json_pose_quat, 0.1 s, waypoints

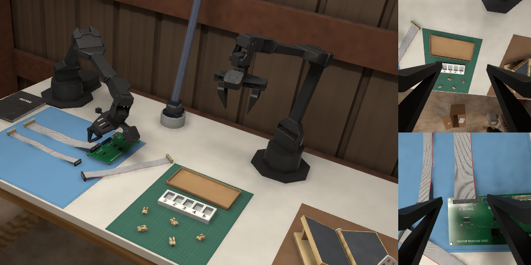R 349 -125 867, -1 -51 -86, -100 7 -3, 66. L 302 330 1101, 2 4 -100, -4 100 4, 66. Camera 1460 620 1692, -82 -28 -50, -39 92 12
{"right": {"position": [0.349, -0.125, 0.867], "rotation": [0.181, 0.655, -0.709, 0.190], "gripper": 0.066}, "left": {"position": [0.302, 0.330, 1.101], "rotation": [0.011, -0.021, 1.000, 0.019], "gripper": 0.066}}

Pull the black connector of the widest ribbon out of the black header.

{"right": {"position": [0.349, -0.125, 0.859], "rotation": [0.183, 0.655, -0.708, 0.191]}, "left": {"position": [0.303, 0.330, 1.102], "rotation": [0.015, -0.024, 0.999, 0.017]}}
